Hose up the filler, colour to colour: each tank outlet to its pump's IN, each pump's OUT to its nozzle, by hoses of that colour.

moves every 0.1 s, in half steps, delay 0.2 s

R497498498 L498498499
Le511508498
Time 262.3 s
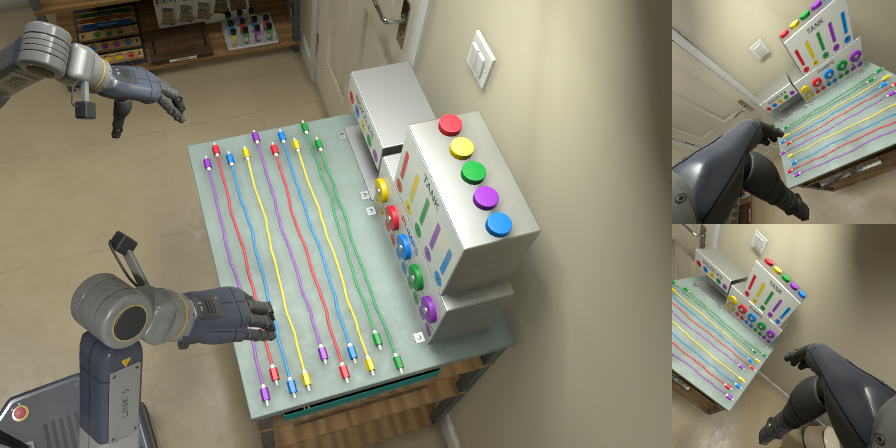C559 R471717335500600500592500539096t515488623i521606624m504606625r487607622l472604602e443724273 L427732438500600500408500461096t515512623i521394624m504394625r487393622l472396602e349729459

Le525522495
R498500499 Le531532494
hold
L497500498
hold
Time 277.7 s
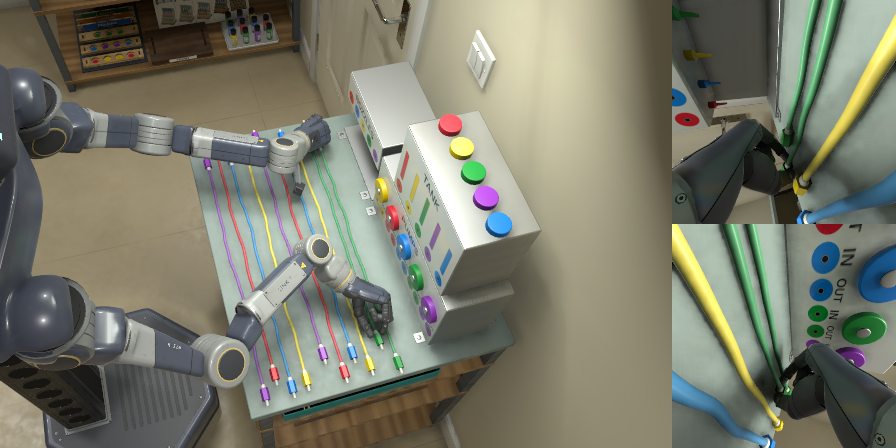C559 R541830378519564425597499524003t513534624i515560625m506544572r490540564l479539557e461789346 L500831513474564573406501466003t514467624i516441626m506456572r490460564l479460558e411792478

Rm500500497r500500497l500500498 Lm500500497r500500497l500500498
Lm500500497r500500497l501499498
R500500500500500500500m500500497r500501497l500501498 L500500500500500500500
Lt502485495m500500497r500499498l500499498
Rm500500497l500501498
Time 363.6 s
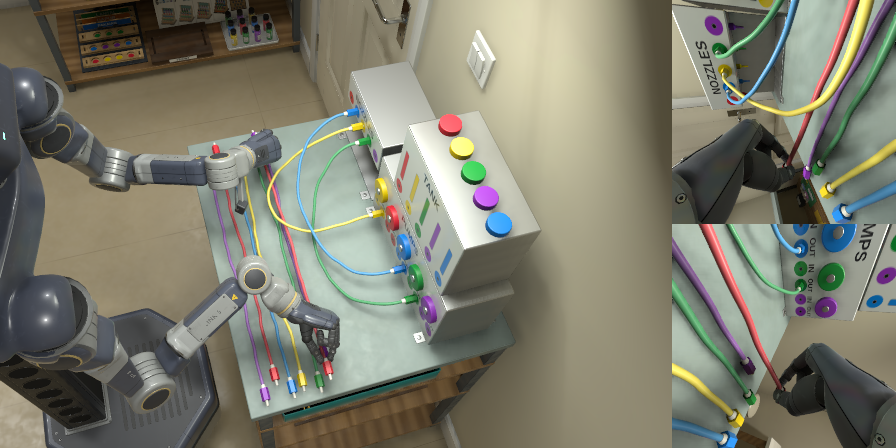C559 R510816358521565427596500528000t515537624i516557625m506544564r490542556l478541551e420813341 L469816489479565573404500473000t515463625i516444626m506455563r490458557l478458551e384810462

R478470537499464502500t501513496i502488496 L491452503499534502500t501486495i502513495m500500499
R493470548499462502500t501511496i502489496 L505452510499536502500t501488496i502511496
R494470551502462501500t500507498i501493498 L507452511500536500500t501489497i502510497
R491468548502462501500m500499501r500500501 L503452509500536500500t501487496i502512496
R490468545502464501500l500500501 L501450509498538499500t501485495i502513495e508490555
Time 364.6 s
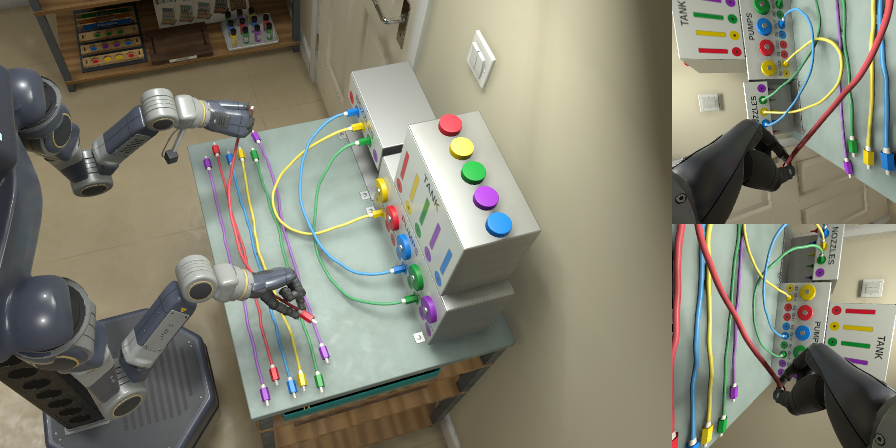C559 R497799378562566458556501583000t515537625i516557626m506544564r490543557l478542552e411814339 L463791490528566570407500537000t515463625i516444626m506455562r490457556l478458551e374810464

R533514561502462501500 L538482518497538501500t501483494i502517494
R541522563504464501500t501510497i502490497 L545488523495536503500
R546526565503464503500t501512496i502488496r500500499 L550490522495536503500t501484495i502514495
R548528566501462503500t501513495i502487495m500501499l500500499 L552492523497536501500t501485495i502513495
R546528565501462503500t501515495i502486495 L551492525497538501500t501487496i502511496r500499499
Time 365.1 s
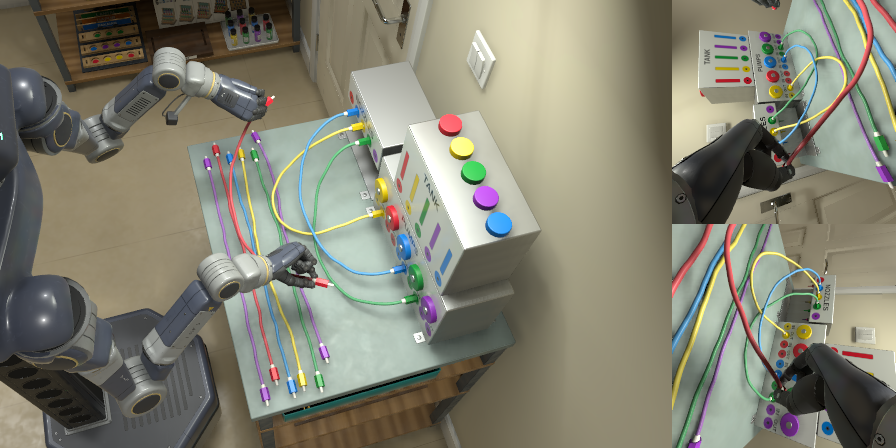C559 R504800394571567480526501596000t515538624i516557625m506544564r490543557l478542552e421813340 L472785494547568557423499564000t515463625i516445626m506455562r490457556l478458551e378801483

R546528565501462503500t502517494i503484494 L549492524497538501500t500490497i501508497
R548528566501462503500 L552492523497536501500m500500501
R553534557502466501500t501516494e566466502 L557496525497534501500r500501501l500500501
R557542545502472501500 L564502524499532502500m500500501
R559544531502480501500 L564508523500524500500
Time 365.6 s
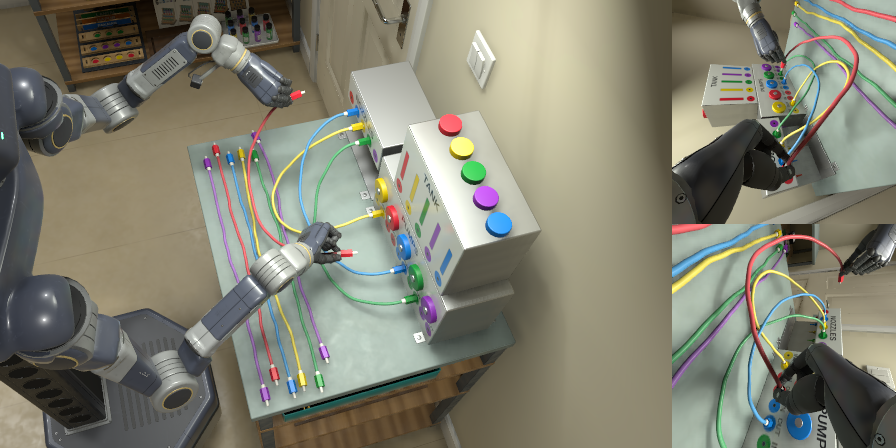C559 R519809416571570508488501599000t516538624i517557625m506545563r490543556l478542551e437807341 L488783502562571533453500588000t515463625i516444626m506455563r490457556l478458551e388789495

R555540520500486500500 L559512519500514500500
R547526511 L548510513500506500500t501488497i502511497
R536512507 L535504509t501490497i502509497
R517504505t500514495i501487495 L516502503
Rt500509497i500491497 Lt500489497i501510497
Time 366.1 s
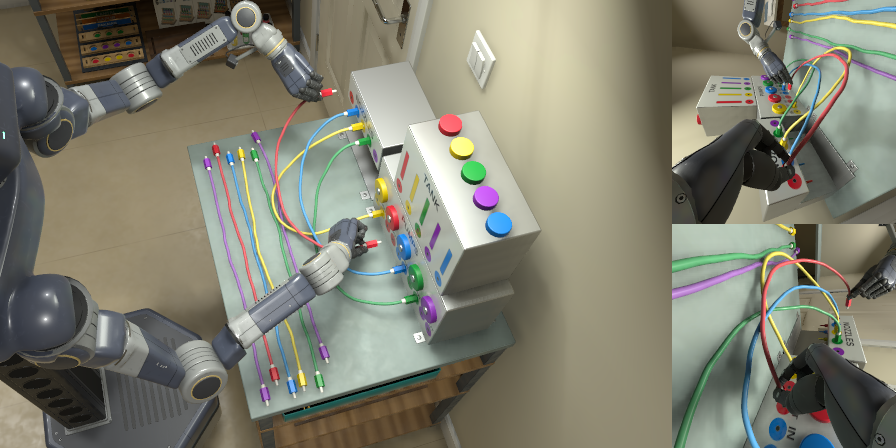C559 R534819425568570520471501596000t516538624i517557625m506545563r490543556l478542551e451798344 L506785507566572520471500596000t515463625i516444626m506455563r490458557l478458552e402777499

Rt500507498i500493498 Lm500501501
Rm500499501l500500501 Li501510497
Rr500500501 L499498497
Rt500509497
R499498497
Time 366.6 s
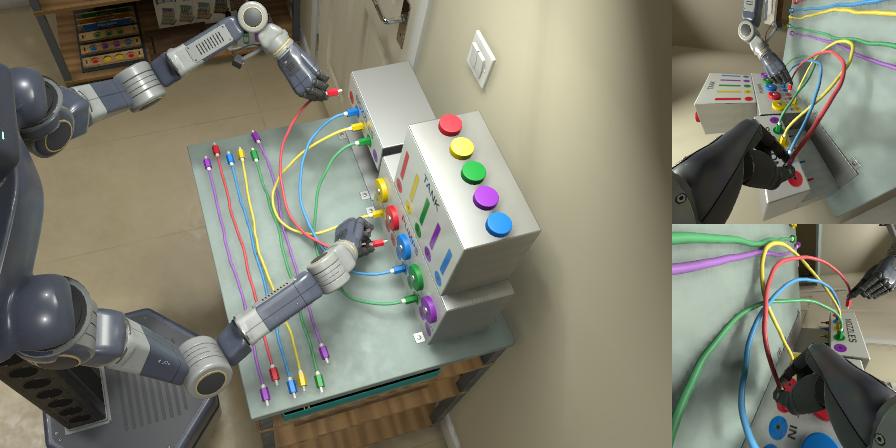C559 R536820426568570520471500596000t515537625i516557626m506545563r490543556l478542551e452797345 L508786508566572520471500596000t515463625i516444626m506456564r490458557l478458552e404776498

hold
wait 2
L503508499
L506516500
L508522501e504498499
L510524501
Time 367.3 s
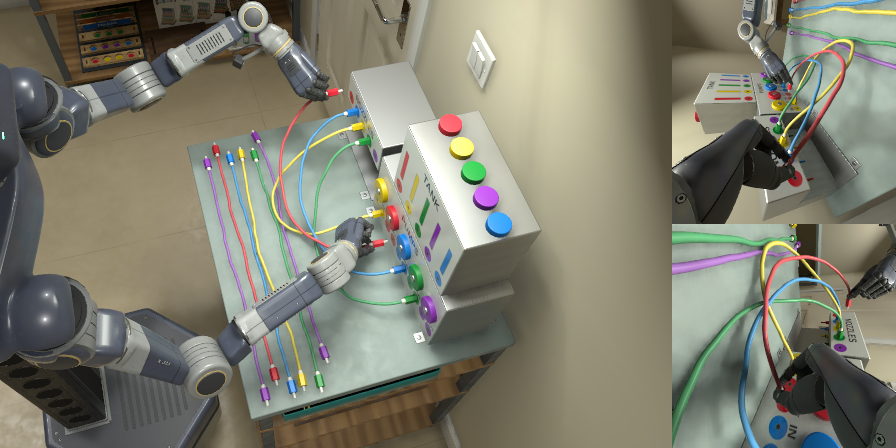C559 R537820426568570520471500596000t515537625i516557626m506544564r490542557l478542552e452797345 L508786508566572520471500596000t515463625i516444626m506456564r490458557l478458552e404776498

L510522501
L509518499
R504498499 L508510501
R512496502 L508500501
R514496502 L510496501
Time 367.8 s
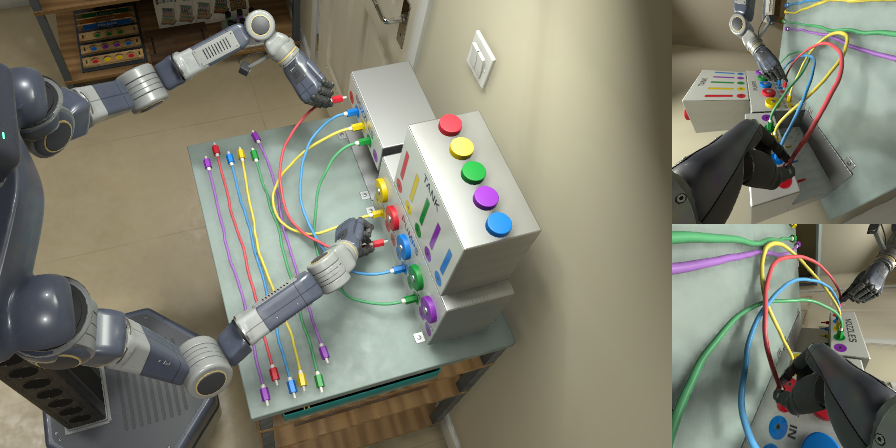C559 R537820426568570520471500596000t515537625i516557626m506544564r490542557l478542552e452797345 L511793509566572520471500596000t515463625i516444626m506456564r490458557l478458552e405777497

R514498502500498500500 L512496502
R516498503 L516498503
R516498503 L518498502
R514496502t500509497i501491497 L514496502t501488496i502511496
Rt500511497i501490497 L510498501t500486496i502512496m500499499
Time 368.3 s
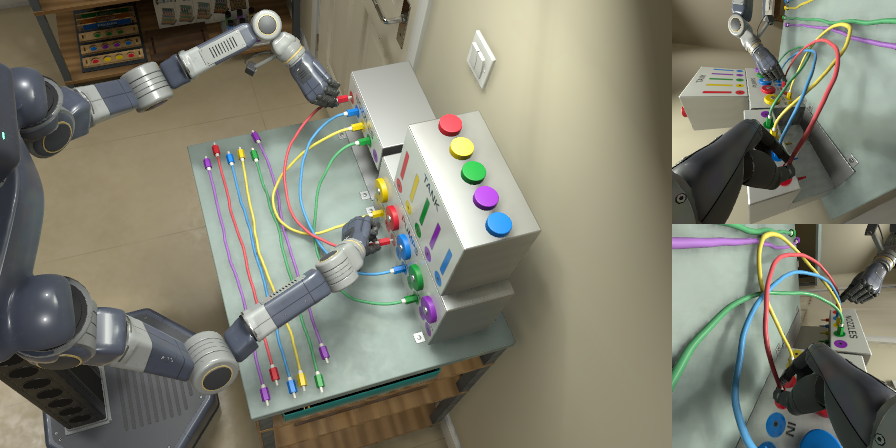C559 R540819427568570521471500596000t515537625i516557626m506544564r490542557l478542552e456794347 L515793510566572520471500596000t515463625i516444626m506456564r490458557l478458552e409774497

Rt500512496i502488496r500500499 Lt500485495i502514495r500499499
Rt500514495i502487495m500501499l501500499 Lt500483494i502516494l500500499
Rt500515494i502485494 Lt501482494i503517494m500500499
Rt500517494i502484494r499501499 Lt501481493i504519493
hold
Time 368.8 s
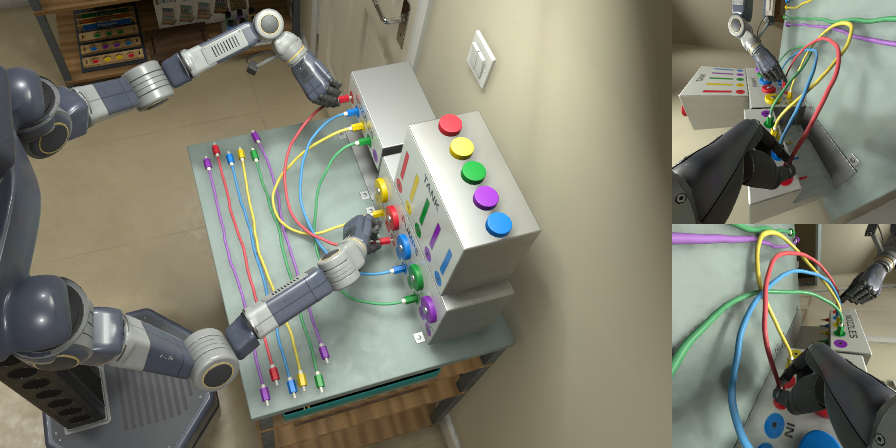C559 R541819428568571521470500595000t517538624i516557626m506545564r490542557l478542551e457793347 L515793510566572520471500596000t516463625i516444626m506455564r490457556l478458551e410773497

Ri503484494 Lt499480493
R510498495t501522491i504478490 L504498499t498474489i497523489
R517498493t502530486i506470485 L510500501t499466484i497530484
R523500493t502530485i505470484 L517500505i499532483
R530500497 L527500509i504533482
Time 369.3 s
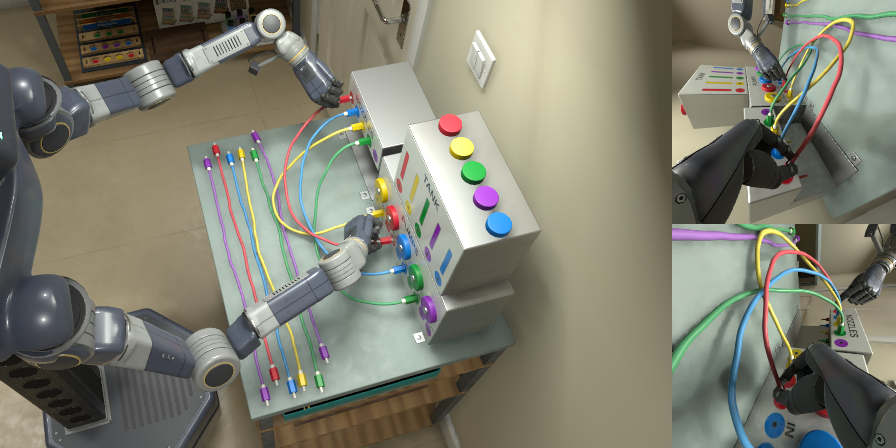C559 R541819428568571521470500595000t517539624i517557626m506545563r489543556l478542551e457793347 L516793510566572520471500596000t519463625i523445627m506455563r490457556l478458551e411773497

R538500500 L535500509
R542502501 L539500510
R544502499 L538502512
R538502500 L534504511
hold
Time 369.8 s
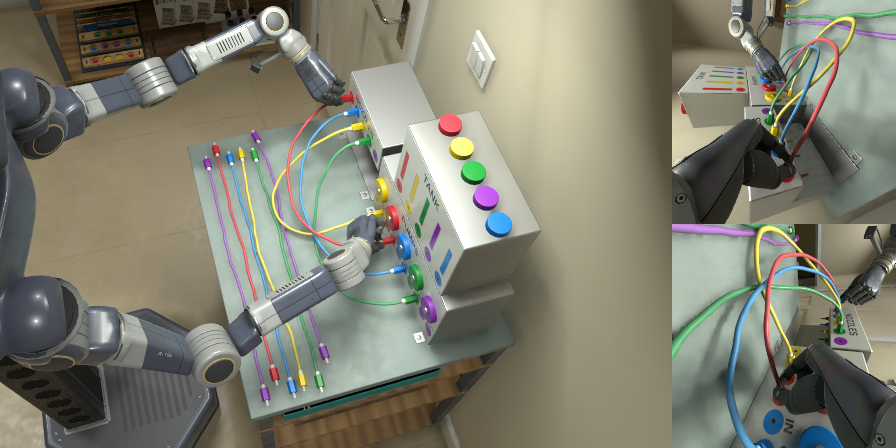C559 R543819428567571521469500595000t517540624i517557625m506545563r489543556l478542551e459790349 L518793511566573519472500596000t517462625i517445626m506455563r490457556l478458551e415769496

R538500500
hold
R534500498 L530504510
R523500499 L519502506
R511500499t501528487i504472486 L508502502t501468485i504531484
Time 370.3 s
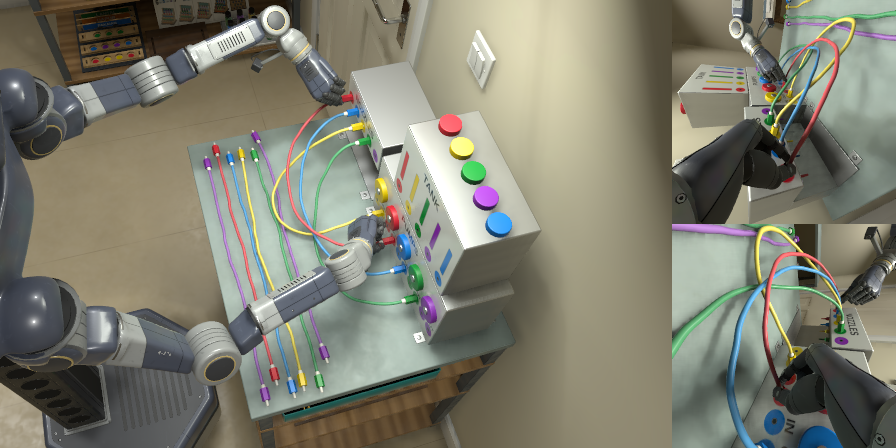C559 R543819428567571522469500595000t517539624i517557625m506545563r489543556l478542551e460789350 L518793511565573519472500596000t518462625i517445626m506455563r490457556l478458551e416768495

R501498498t500516493i502483492m500498503r500499502l501499503 L498500499t500481491i502519491m500501504r500501502l501500502
R494498498t498499498i499499498m500497506r500498506 L493498496t498499498i499501498m500501508r500501505l501503504
R495498496t498491500i498506500m500499510l501498507 L493498496t497507499i496492499m500499508r500502505l500501506
R495496496t498491501i498507501r500499504l500499504 Lt496508500i494491499m500500506l500501504
Rt499491501i499507501 Lt497508500i497491500m500501504r500500502
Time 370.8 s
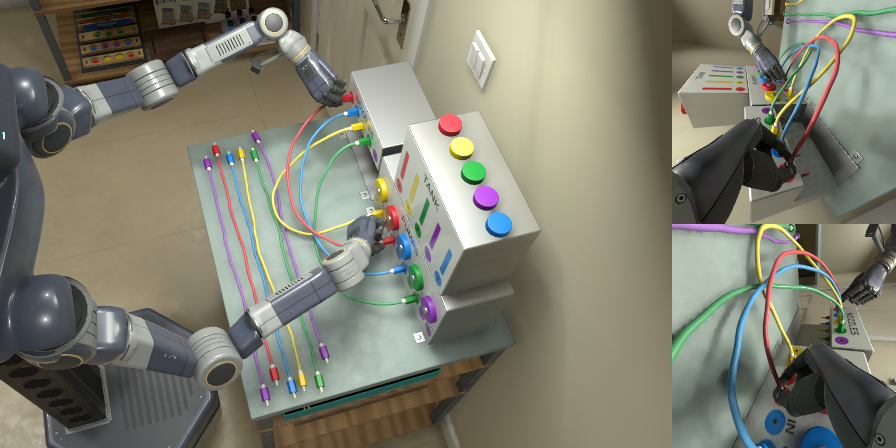C559 R543820428568571521470500596000t516537623i516558625m507543567r490541560l479541554e457792348 L518793511566572520471500596000t517464624i519443626m506456569r490458560l478460554e412772496

R493494496t499497500m500500502r500500502l500500502 L493492496t499504500i499497500m500500502r500500502l501500502
R489486494i500501500r500500502 L485480493t501500500m500500501
R483478493500502500500t500501500i500499500r500500502 L471470491500496500500t501499500i500501500r500500502
R475468488500504500500r500500502l501500501 L449466484501488498500i500501500r500500502l500500501e452528512
R467464479500510500500 L428470477502480494500e429548507
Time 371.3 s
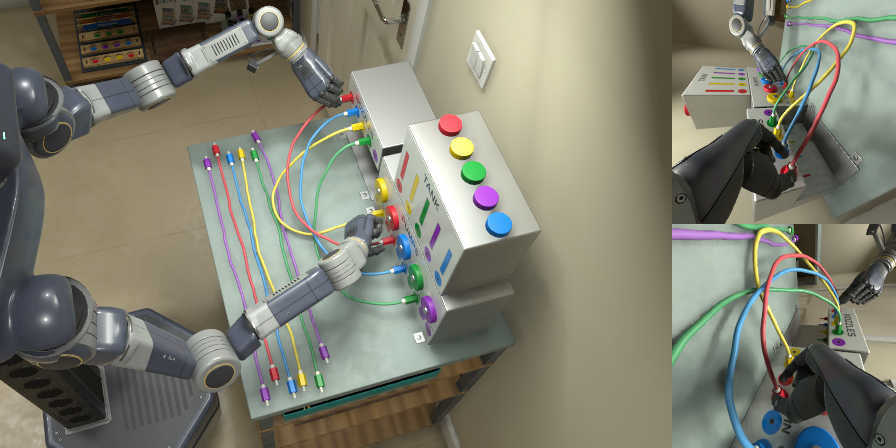C559 R541817427568570521471500596010t514529624i515565626m507543574r490541564l478539558e456793347 L515790510566572520470500596010t515471624i515435625m507456574r490459563l479460558e410773497

R459470470498518499500r500499501 L410478471502472492500r500501501
R455478463498524499500 L403484469501468492500r500501501l500501501
R454480460496526501500 L405486468501466492500
R456482459496528501500t500501500i500498500 L413490470501466492500t500498500i500502500
R456482459496528501500t501508498i501491497m500500499r500500499l500500499 L421494473501466492500t501489497i502510497m500501499r500500499l501500499
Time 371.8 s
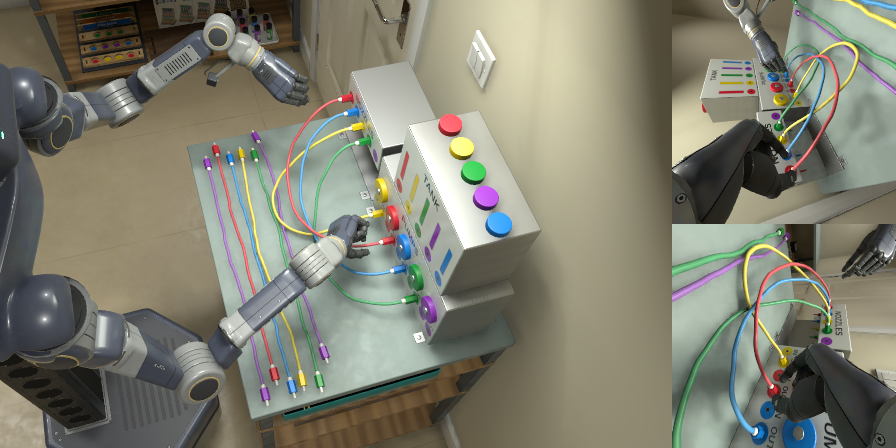C559 R531810420571570509485502599009t515530624i515564626m507543574r490540566l479539559e449800343 L493784505564568537448501586009t515471624i515436625m507456574r490460565l478461559e390788496

R456482461494528500500t500502499i500497499m499500500r501500500l500499500 L432500476500464494500t500497499i500503499m500501500r500500501l501500500
R458484461493528502500t500499501i500502501r500500501l500500501 L447506481500464494500t500502501i500498501r500500501
R460486462495528503500m500500501r500500501l500500501 L461514485502466494500i499495502
R466488462496528501500 L474522490501464496500
R471494466494526500500 L482526492499464497500
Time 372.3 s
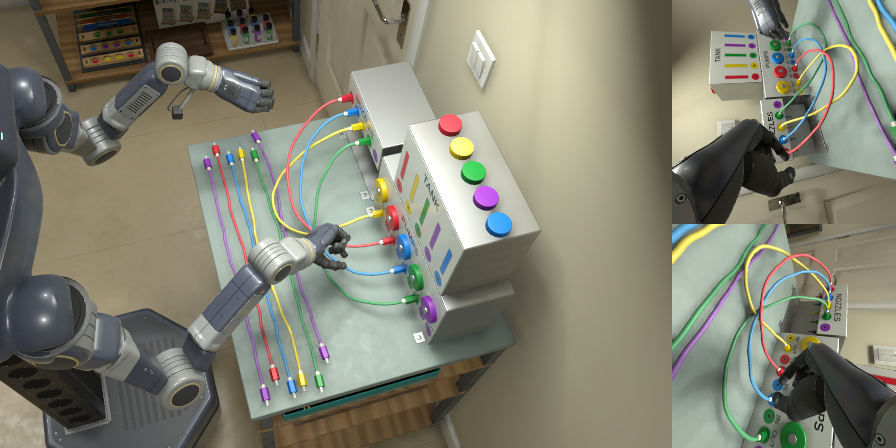C559 R519805408570571487512506599006t515532624i516561625m506543574r490540566l479539560e439806342 L474784500553563557423506564004t515467624i516439625m507457574r490460566l479461560e376803480

R477500467494526500500 L483526493499464496500
R483504469496528501500 L483526495501464496500
R486508470496528499500 L481528494501464498500
R490508472496528499500 L480528496500464500500
R490510472498528499500 L482530496500464500500
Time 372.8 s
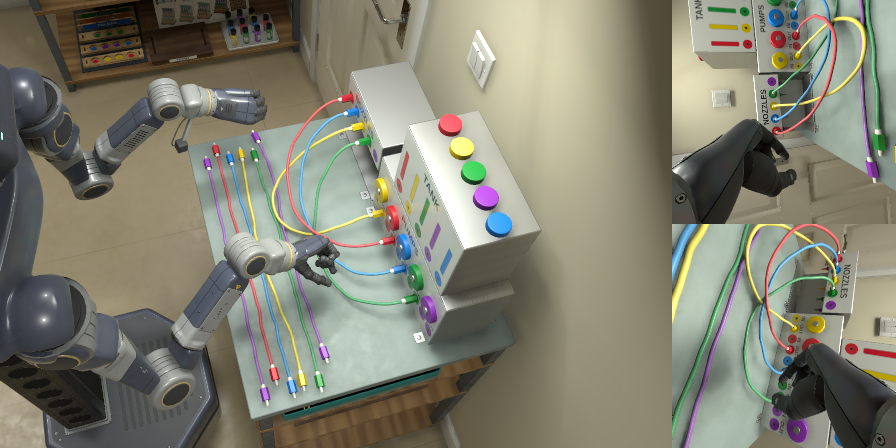C559 R513805399564570469535510593007t515531625i516562626m506543575r490540566l478539560e434808342 L469791499535562570408510537007t515469625i515438625m507457574r490460566l479461560e373811461

R493512470499526497500 L482530496500464500500
R493512470499526496500 L480532496499464502500
R490510472500528494500 L478532495499464502500
R490510472500528494500 L480532496499464504500
R491512470502526494500 L480532498498464506500
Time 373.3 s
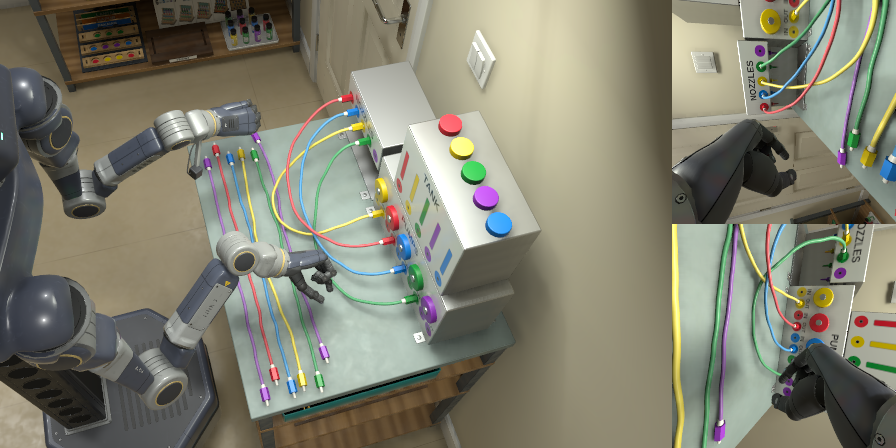C559 R511808390554568451560510579007t515531625i516562626m506543575r490540566l479539560e429810343 L462800498507563577400510501007t515469625i515438625m507457574r490460566l479461560e372814450

R493512470502526494500 L480532498498464506500
R492510472500526494500 L478534497496464505500e516496528
R492510472500526494500 L478534497496464505500
R493510470502528494500 L479534500498464506500
R493512470502528494500 L482534498499464504500
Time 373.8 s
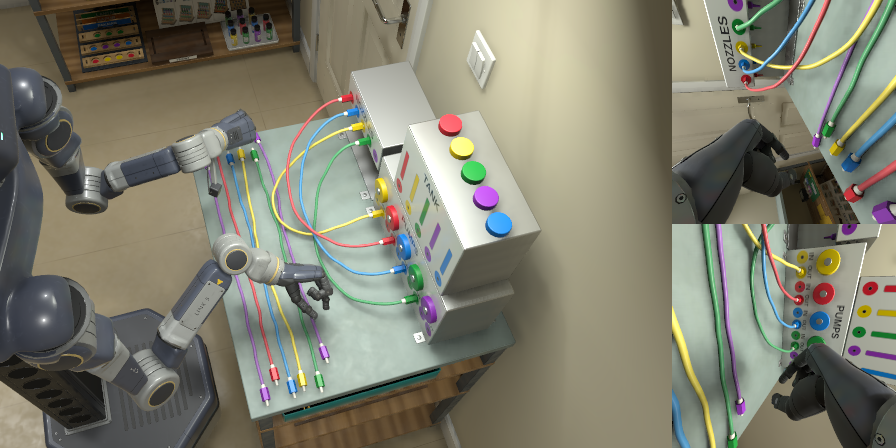C559 R508811382544566439578505562007t515531625i516562626m506543575r490540566l479539560e425811343 L456810497478565573406505467007t515469625i515438625m507457574r490460566l479461560e374813452

R496516473500526494500 L495534503499466504500
R501520477499524496500 L525532512499474504500
R508526482501522498500 L553528519499484502500
R514532488501520498500 L565520521
R515532492501518498500 L563514518498500499500
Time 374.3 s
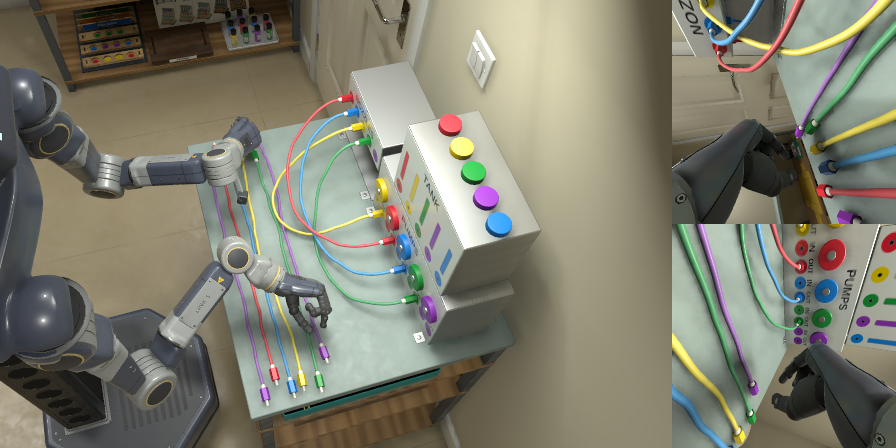C559 R507816374531564430591501541007t515531625i516562626m506543575r490540566l479539560e424812343 L457819498455564563419501441007t515469625i515438625m507457574r490460566l479461560e384811461

R512524495500514500500 L550510514
R508516496500508500500 L531506508
L512500502
L502498501
L498498499500500500500
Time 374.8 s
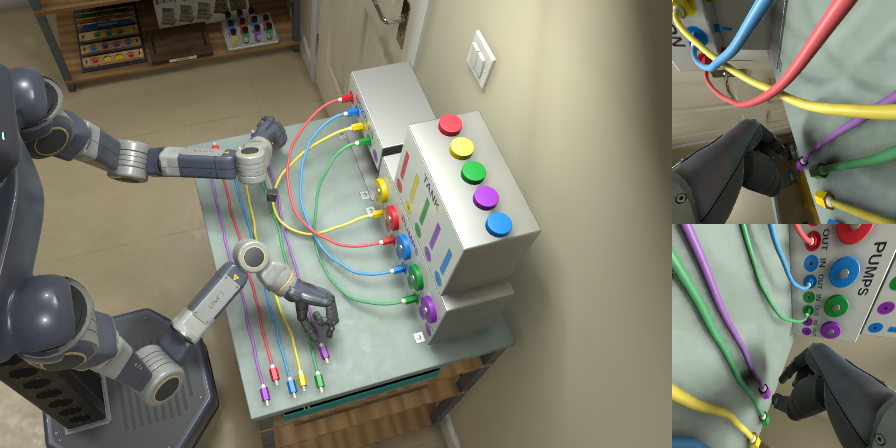C559 R511823373522564427596500529007t515531625i516562626m506543575r490540566l479539560e427811345 L470823502454564562420500440007t515469625i515438625m507457574r490460566l479461560e397805468

hold
hold
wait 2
R499502497 L496502499500504500500
R499508497 L494506498500510500500
R499512496 L492512498500514500500
